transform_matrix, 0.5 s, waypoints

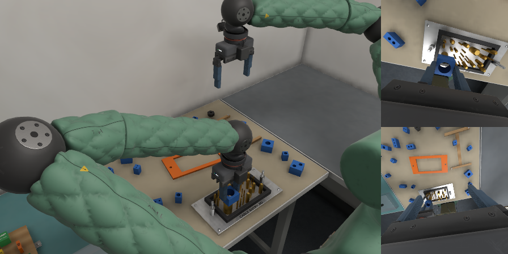R 633 -107 1142, 0 0 -100, 0 -100 0, 110. L 443 56 903, 1 0 -100, 0 -100 0, 40. Camera -22 534 1653, 64 -47 -61, -60 -80 -1
right matrix: 1.000 0.000 -0.002 0.633 0.000 -1.000 -0.001 -0.107 -0.002 0.001 -1.000 1.142; gripper: 0.110
left matrix: 1.000 0.004 0.005 0.443 0.004 -1.000 0.001 0.056 0.005 -0.001 -1.000 0.903; gripper: 0.040

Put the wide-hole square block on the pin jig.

right matrix: 1.000 0.000 -0.001 0.633 0.000 -1.000 -0.001 -0.108 -0.001 0.001 -1.000 1.142
left matrix: 1.000 0.003 0.006 0.443 0.003 -1.000 0.000 0.055 0.006 0.000 -1.000 0.898; gripper: 0.031
